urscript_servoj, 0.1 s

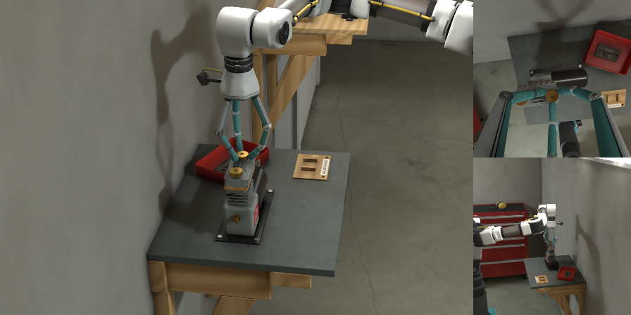R joints 109 25 -92 93 102 -92 -154, 628 -40 978, 0 0 -100, -73 -68 0, 26, tips 0 -18 200, 17 10 199, -17 10 199. Torso joints 280. Base. Camera 567 1456 1832, 4 -87 -50, -100 -3 -4
servoj([1.8975, 0.4310, -1.6101, 1.6306, 1.7773, -1.6126, -2.6941])
rq_move(218)
set_thumb([0.000, -0.018, 0.200])
set_index([0.017, 0.010, 0.199])
set_middle([-0.017, 0.010, 0.199])
set_torso([0.280])
set_base([0.000, 0.000, 0.0000])

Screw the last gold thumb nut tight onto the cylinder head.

servoj([1.9109, 0.4319, -1.6262, 1.6313, 1.7879, -1.6012, -2.4530])
rq_move(243)
set_thumb([0.000, -0.014, 0.199])
set_index([0.013, 0.007, 0.198])
set_middle([-0.013, 0.007, 0.198])
set_torso([0.278])
